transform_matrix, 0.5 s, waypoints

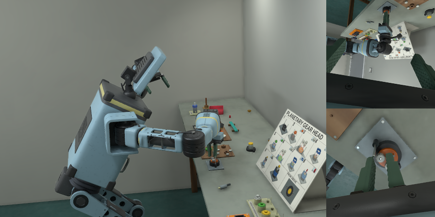R 508 -199 858, 0 1 -100, 75 -66 0, 19. L 325 152 1154, 29 -73 -62, 95 29 12, 110. Base. Camera -54 -1865 1645, 18 94 -29, 97 -21 -8
right matrix: 0.659 0.752 0.004 0.508 0.752 -0.659 0.010 -0.199 0.010 -0.003 -1.000 0.858; gripper: 0.019
left matrix: -0.092 0.951 0.294 0.325 0.621 0.286 -0.730 0.152 -0.778 0.115 -0.617 1.154; gripper: 0.110
base: 0.000 0.000 0.000

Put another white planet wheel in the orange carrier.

right matrix: 0.851 0.525 0.007 0.550 0.525 -0.851 0.009 -0.135 0.011 -0.004 -1.000 0.891; gripper: 0.023
